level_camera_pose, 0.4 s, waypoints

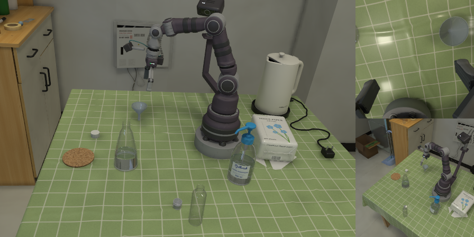R -65 487 1049, -12 99 -4, -18 1 98, 92. Camera 680, 4 50 86, 100 -9 0
R484622512488599496482501598092

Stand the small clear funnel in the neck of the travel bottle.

R480643533470595494481500598092
